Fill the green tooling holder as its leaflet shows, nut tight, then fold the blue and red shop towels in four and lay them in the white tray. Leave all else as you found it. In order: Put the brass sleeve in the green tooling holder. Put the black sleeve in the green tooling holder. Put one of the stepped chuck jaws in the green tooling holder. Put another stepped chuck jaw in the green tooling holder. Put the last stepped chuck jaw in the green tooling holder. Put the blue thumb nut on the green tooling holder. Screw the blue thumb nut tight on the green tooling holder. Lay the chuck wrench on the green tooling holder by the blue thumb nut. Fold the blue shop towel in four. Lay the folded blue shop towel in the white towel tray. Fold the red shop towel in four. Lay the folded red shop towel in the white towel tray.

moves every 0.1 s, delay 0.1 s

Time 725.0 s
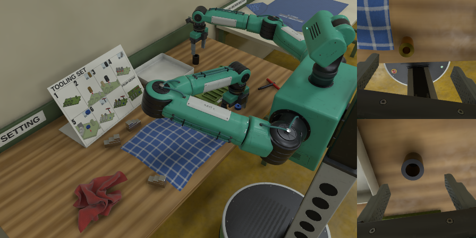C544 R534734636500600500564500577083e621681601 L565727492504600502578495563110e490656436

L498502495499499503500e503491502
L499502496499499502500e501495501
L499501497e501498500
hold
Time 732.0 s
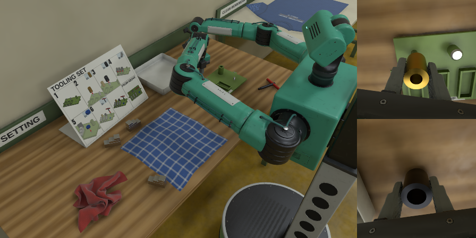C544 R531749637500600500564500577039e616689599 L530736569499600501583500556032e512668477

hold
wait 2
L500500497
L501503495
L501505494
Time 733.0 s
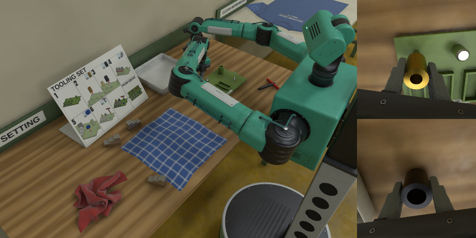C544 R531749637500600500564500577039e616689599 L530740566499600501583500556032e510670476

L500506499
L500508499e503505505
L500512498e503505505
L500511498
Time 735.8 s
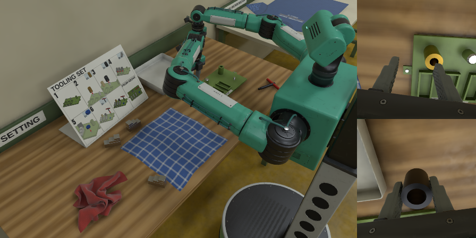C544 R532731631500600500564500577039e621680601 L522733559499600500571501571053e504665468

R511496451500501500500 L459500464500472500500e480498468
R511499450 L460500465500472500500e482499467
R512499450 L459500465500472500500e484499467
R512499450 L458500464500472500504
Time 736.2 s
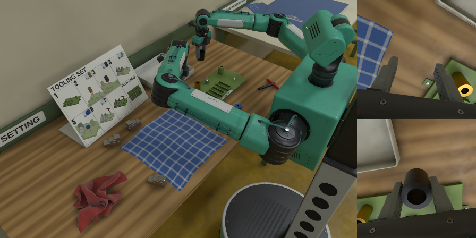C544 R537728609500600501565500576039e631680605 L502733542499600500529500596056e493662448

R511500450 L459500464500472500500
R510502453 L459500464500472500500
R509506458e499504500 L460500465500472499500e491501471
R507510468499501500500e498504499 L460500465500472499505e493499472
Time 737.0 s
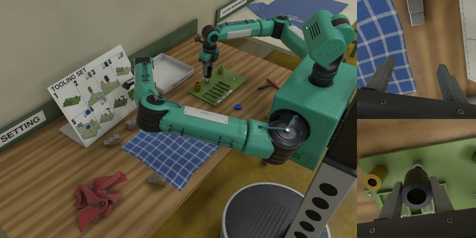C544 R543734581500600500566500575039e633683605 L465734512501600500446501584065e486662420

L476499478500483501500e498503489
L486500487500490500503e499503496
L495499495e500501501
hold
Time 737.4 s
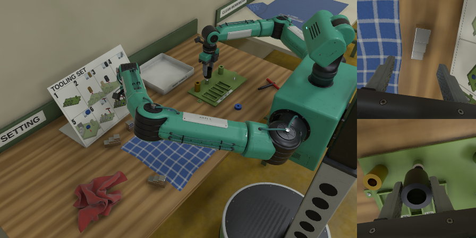C544 R543734581500600500566500575039e633683605 L455734504500600500428500570068e485662416

hold
L501499499
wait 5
R501499500
L502498500
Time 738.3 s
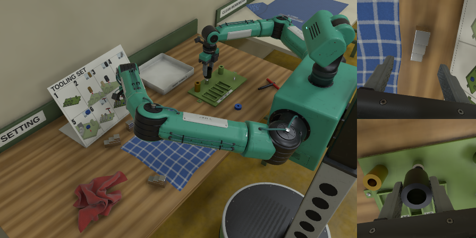C544 R543734581500600500566500575039e633683605 L455734504500600500429500570068e485662416

hold
hold
hold
R500500500 L498506497
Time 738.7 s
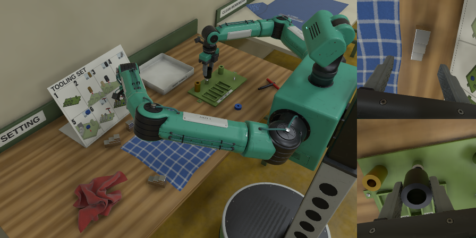C544 R543734581500600500566500575039e633683605 L456734504500600500429500570068e485662416

R500503501 L495514496
R500506502 L492523495500499500500
R499507503 L492529494
R500506503 L495529495
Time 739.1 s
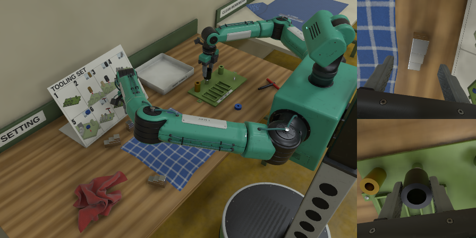C544 R543737582500600500566500575039e633684605 L453742502500600500428501569068e485666416

R500504501 L499525498e499513507
R501504500 L501517499e500508506
R501506499 L501509499e500506505
R501510499 Le500504504
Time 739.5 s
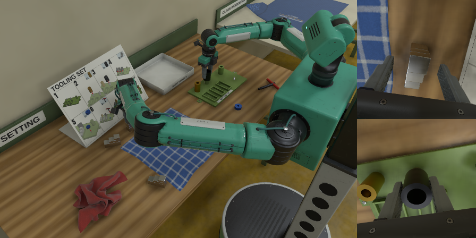C544 R543741583500600500566500575039e633686605 L452752501500600500428500569068e484671417

R501512499
R501511499
R501509499
R501505499
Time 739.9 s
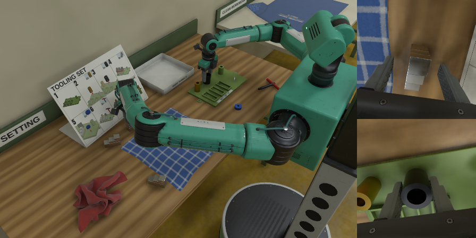C544 R543746583500600500566500575039e633688605 L452752501500600500428500569068e484671417

R501502499
hold
hold
R501501499500500500518 L501499500500500500460
L501499500500500500460
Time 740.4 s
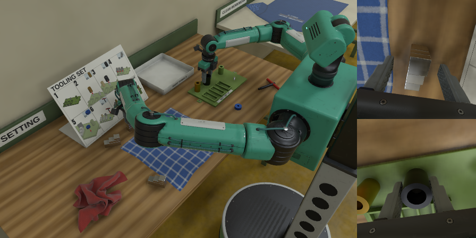C544 R543747583500600500566500575041e633689605 L452752501500600500428500569053e484671417

L501499499500500500460
R500499500 L501499499500500500469
hold
hold
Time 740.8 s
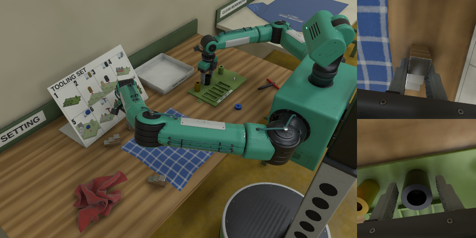C544 R543747583500600500566500575057e633689605 L452752502500600500428501569025e484671417

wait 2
R501493499 L501493499
R502486500 L501486499
R503476500 L501471500
R507469501500499500503e503484502 L503459500
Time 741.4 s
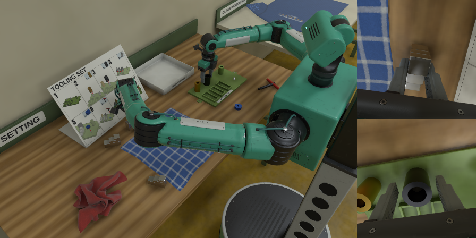C544 R543743583500600500566500575057e634687605 L452749501500600499428501569025e484669416

R518469506500498500500 L508454504500503500500e503479503
R531476511500498499503 L515456509500506500500e504478506
R540485516500497500500 L527468517500510501500
R545493518500496500504 L538482523500514500500
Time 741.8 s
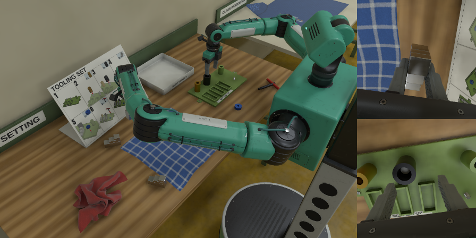C544 R552732587500600500563500577063e646681608 L456731504500600500433500574025e485660417

R548496519500496500500 L544492528500516500500
R548497518500496500503 L545496529500517500500e504498525
R548496517500496499500 L546499528500517500500e505497527
R548496517500497499503 L546498528500517500500e506498528
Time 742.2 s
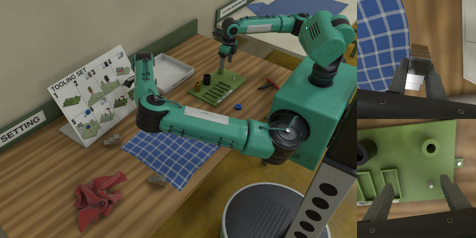C544 R573730595500600500558500581070e668681608 L475728517500600499453501588025e487659426

R547496517500497500500 L545498527500517500500e507500530
R547496518500496500503 L545498528500517500500e509500531
R546496518500496500500 L546498528501518500500e510500532
R544497516500496499500 L546498527501518499500e511501533
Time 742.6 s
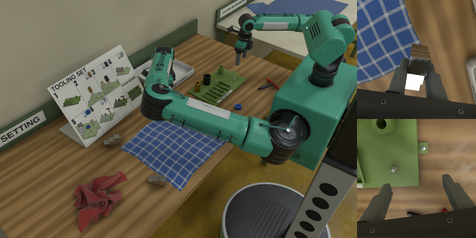C544 R592729602499600500554500584076e685680605 L493729528500600499475501597025e490658436

R534497511501497499500 L545498527500517499500e513502534
R523497507 L544499527500517500500e515503536
R511498503 L544499527500517500500e517503536
R503499500 L545498527500517500500e519503535
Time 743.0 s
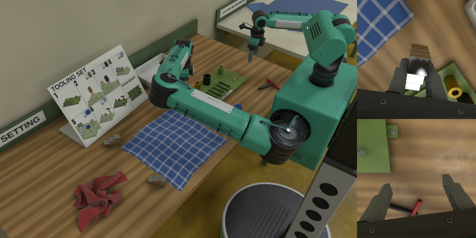C544 R608728609500600500551500586076e700679600 L515729543500600499505501600025e497659455

L545498527501517500500e521504536
L545498527501517500500e524503537
L546498527500517500500e526505536
L546498527500517500500e529505536
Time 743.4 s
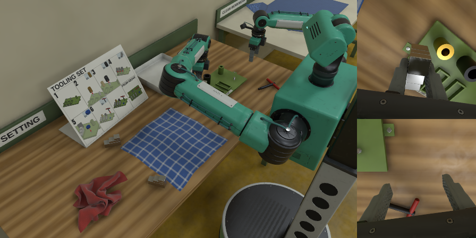C544 R608728609500600500551500586076e700679600 L533729554500600499528501596025e504659466

L545498527500517500500e531506535
L544499527501517500500e532507533
L542503525501516500500e533510532
L537509521500514500500e531513527
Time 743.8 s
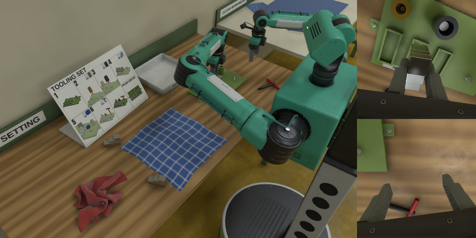C544 R608728609500600500551500586076e700679600 L555730569500600499555501584025e521663485

L525519514500510500500e523516520
L514527507501506500500e513520513
L505524502e505516505
L500516499e503512504
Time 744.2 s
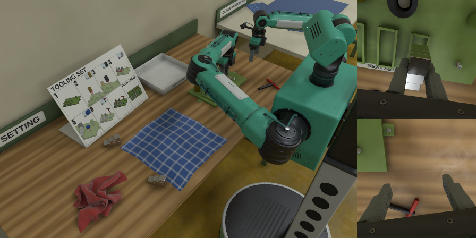C544 R608728609500600500551500586076e700679600 L565740575500600499566501575025e527670491

L500506498e502506502
L501500498e502503502
Le502499501
hold
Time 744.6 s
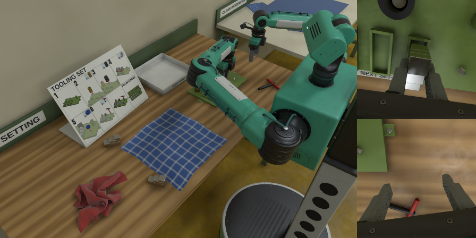C544 R608728609500600500551500586076e700679600 L565743575500600500566500576025e527671491

hold
hold
hold
L499498498
R500498498
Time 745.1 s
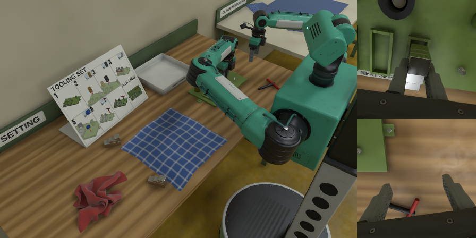C544 R608728609500600500551500586076e700679600 L565743575500600500565500576025e527671491

L500497498
L500497498
L500497498
hold
L500498498
L500500499
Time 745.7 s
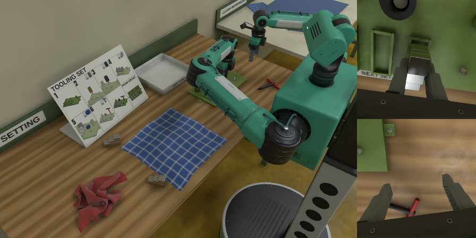C544 R608728609500600500551500586076e700679600 L564743574500600500565500576025e527671491

L500502499
L500503499
L500503498
L500504498
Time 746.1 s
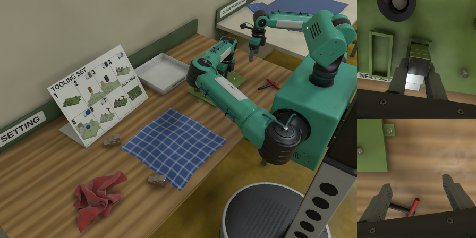C544 R608728609500600500551500586076e700679600 L564746574500600500565500576025e527672491

L500504499
L500504499
L501503498
L501502498
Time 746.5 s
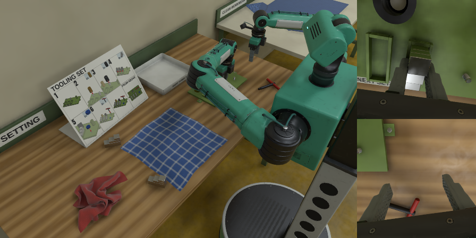C544 R608728609500600500551500586076e700679600 L564748575500600500565500576025e527674491

hold
L500500498500500500500
hold
hold
L500501499500500500518
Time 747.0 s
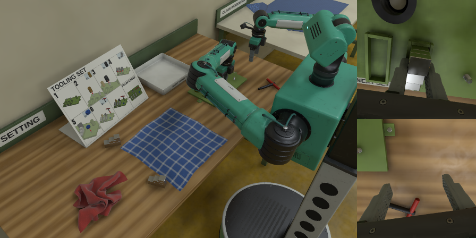C544 R608728609500600500551500586076e700679600 L564749574500600500565500576025e527674491

hold
hold
hold
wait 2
L501493498
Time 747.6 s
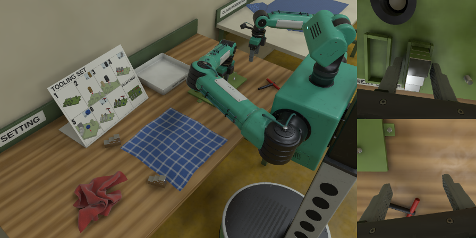C544 R608728609500600500551500586076e700679600 L564749575500600499565500576043e527675491

L500485498
L498473497500501500500
L496466495500502500500e497482496
L486466488500506500500e489480490
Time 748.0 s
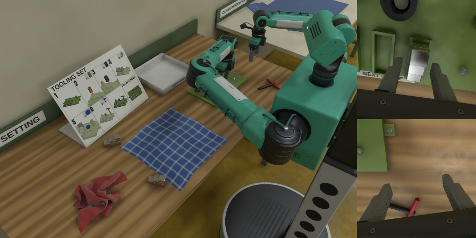C544 R608728609500600500551500586076e700679600 L563739574500600500567500575043e526669490

L476474480500511500503e479485482
L467485475500515500500e472492475
L462494471500518500500e470498473
L460499469499519500500e470500470
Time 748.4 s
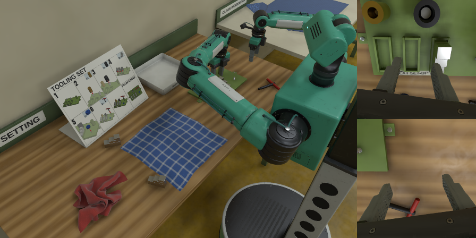C544 R608728608500600500551500586076e699680600 L550732564500600500581500558046e514664478

L460500469499518500503
L461499470500518500500
L461500469500519500500
L460500469500518501500e478501468
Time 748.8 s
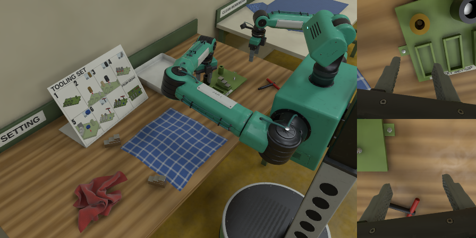C544 R608728609500600500551500586076e700679600 L535732552500600500593500536049e504664467

L460500469499518501503e481500469
L461499470499518500500e482502467
L461499470500518500500e483504466
L460499469500519500500e485503467
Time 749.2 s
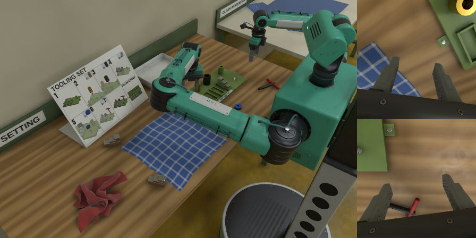C544 R608728609500600500551500586076e700679600 L517732539500600500600500509052e494665452

L460500469500519501503
L461500470500518501500
L461500470499518500500
L460499469500518500500e492503470
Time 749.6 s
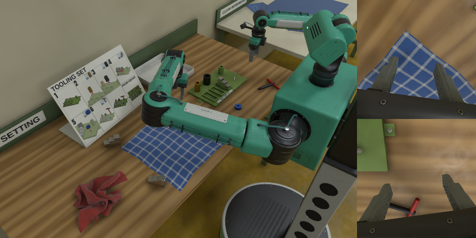C544 R608728608500600500551500586076e700679600 L499733526500600500598500480055e488666436

L460500469500519500504e494501471
L460499469500519501500
L461499469500518501500
L461500469500518500500
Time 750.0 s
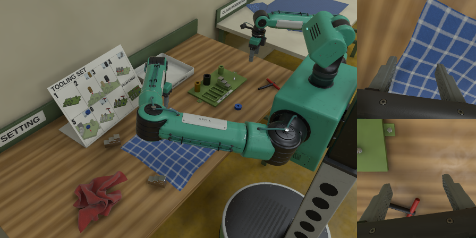C544 R608728609500600500551500586076e700680600 L479733511500600500586500450059e484668418

L460500469499518500503e498503476
L460500470500519500500e499500479
L461500470500519501500
L461500469500518501500
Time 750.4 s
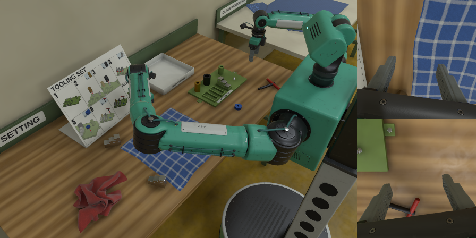C544 R608728608500600500551500586076e700680600 L462733498500600500569500427062e484669407

L461499469500518500503
L461500469500519500500
L461500470500519501500e500501491
L462500470500518501500
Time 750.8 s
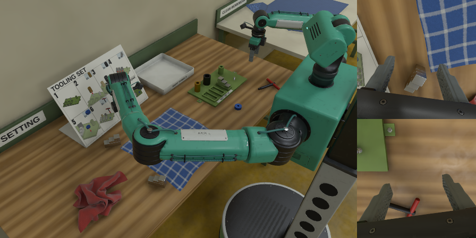C544 R607728608500600500551500586076e700679600 L444734485500600500545500411065e484671400

L464499471500517501500
L472500478499513500500
L481499485499509500503
L492499493500505501500
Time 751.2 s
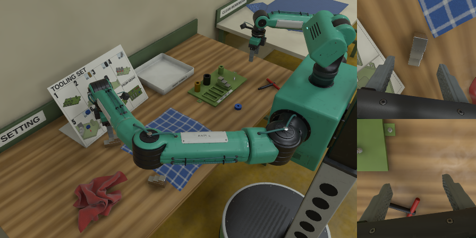C544 R608728608500600500551500586076e700679600 L432734475501600500527500404065e484672398

hold
L501499499
hold
hold
hold
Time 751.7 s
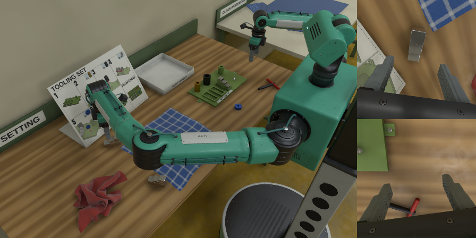C544 R608728608500600500551500586076e700679600 L431734474500600500525500403068e484673398

hold
hold
L501499500
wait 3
L504506500
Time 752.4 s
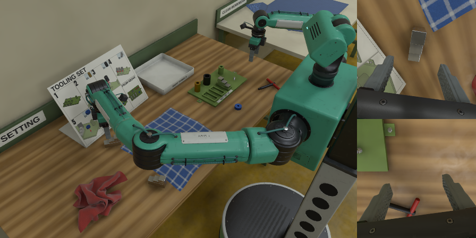C544 R608728608500600500551500586076e700679600 L431734475500600500525500403068e484673398

L506515502
L507524502500499500500
L507529502e499511504
L506530501e499510505
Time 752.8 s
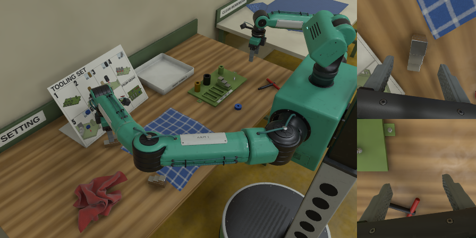C544 R608728608500600500551500586076e700679600 L433744476500600500526500403068e484677398

L503525500
L501517499
L501508499
L501503500
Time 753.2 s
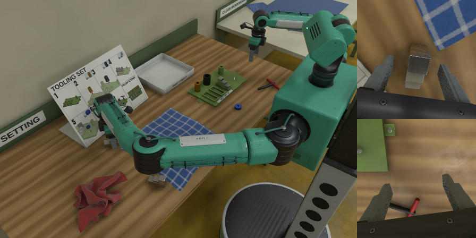C544 R607728608500600500551500586076e700679600 L434752476500600500526500403068e484680398

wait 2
L501499499
L501499499500500500460
L501499499500500500460
L501499499500500500460
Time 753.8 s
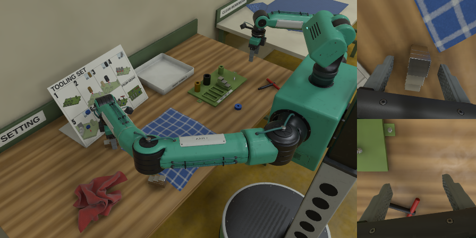C544 R608728608500600500551500586076e700679600 L434752476500600500526500403068e484680399

L500499499500500500460
L500499499500500500472
hold
hold
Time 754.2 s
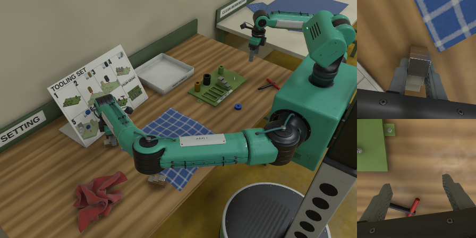C544 R608728608500600500551500586076e700679600 L434752476500600500526500403025e484680399

hold
L501493499
L501485499
L501471500
L502459500501499500500
L508453504501496500500e501479500
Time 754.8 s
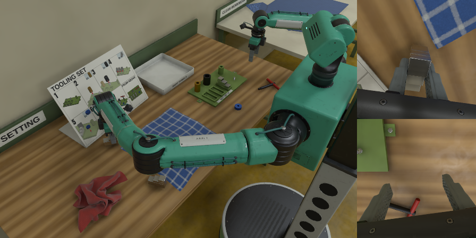C544 R607728608500600500551500586076e700679600 L434744476500600500526500403025e484676397

L515457509500493500500
L526469519500487500500
L537482526500481500500
L543492530500479500500e499493516
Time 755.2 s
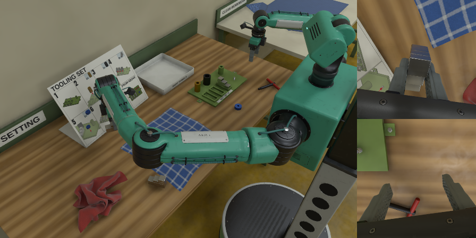C544 R608728608500600500551500586076e700680600 L441730481500600501537501407025e484670398

L545496531500478500500e499495519
L545498531500477500500e499497522
L544499531500477500500e500496523
L545498531501477499500e500497526
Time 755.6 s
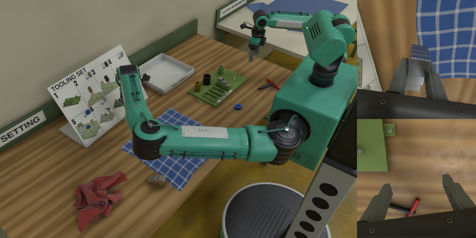C544 R608728608500600500551500586076e700679600 L462729496499600500569500428025e484667407

L545498530501477499500e501498527
L544498530500477500500e502497530
L544498531500478500500e504494534
L545498531501478500500e505495534
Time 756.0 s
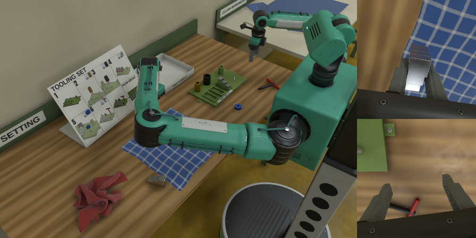C544 R608728608500600500551500586076e700679600 L481729511500600500590500456025e485665420

L545499530501477500500e506498534
L545498530500477499500e508496536
L544498530500477499500e510497538
L544497530501477500500e512497539
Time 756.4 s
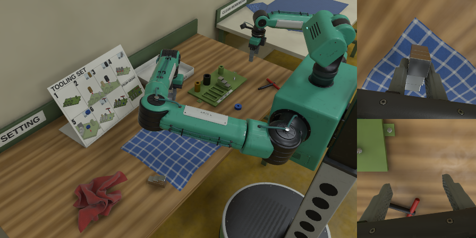C544 R608728609500600500551500586076e700679600 L499729523500600499599500485025e487664431

L544498530501477500500e514497539
L544498530500477500500e517496541
L545498530500478499500e519497540
L545498530501478500500e521498539
